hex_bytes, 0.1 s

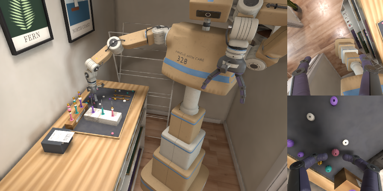R -340 778 1094, 0 100 0, 49 0 -87, 35, tips 0 -26 130, 0 25 130. L 314 350 577, 0 100 0, -77 0 64, 126, tips 0 75 146, 0 -74 147. Base. Camera 806, 2 54 84, 100 -4 0

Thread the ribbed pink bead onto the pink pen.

805807859800800800B9D800800800800800800800800800800800800000800800800800800800800800800
